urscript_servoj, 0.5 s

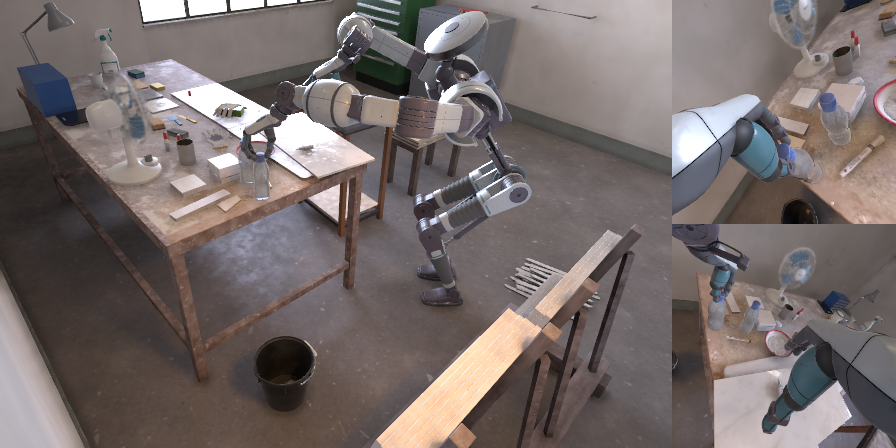R joints 147 21 -83 112 -104 96 -91, 654 113 1077, 0 0 -100, 100 0 0, 119, tips 21 -14 152, 30 130 154, 6 130 155. L joints -21 124 57 94 78 -58 53, 870 384 965, 1 -1 -100, -98 -19 -1, 24, tips 21 -32 154, 30 -77 155, 6 -77 154. Torso joints 271. Camera 555 1843 1731, 2 -81 -59, -100 -4 4
servoj([2.5674, 0.3628, -1.4523, 1.9522, -1.8167, 1.6817, -1.5828]) # right
rq_move(0) # right
set_thumb([0.021, -0.014, 0.152]) # right
set_index([0.030, 0.130, 0.154]) # right
set_middle([0.006, 0.130, 0.155]) # right
servoj([-0.3620, 2.1698, 0.9988, 1.6425, 1.3673, -1.0197, 0.9335]) # left
rq_move(203) # left
set_thumb([0.021, -0.032, 0.154]) # left
set_index([0.030, -0.077, 0.155]) # left
set_middle([0.006, -0.077, 0.154]) # left
set_torso([0.271])

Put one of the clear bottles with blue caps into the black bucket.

servoj([2.5680, 0.3615, -1.4524, 1.9512, -1.8165, 1.6824, -1.5827]) # right
servoj([-0.2682, 2.1179, 1.0169, 1.6260, 1.4089, -1.1355, 0.8973]) # left
rq_move(237) # left
set_thumb([0.022, -0.043, 0.152]) # left
set_index([0.030, -0.069, 0.153]) # left
set_middle([0.006, -0.074, 0.154]) # left
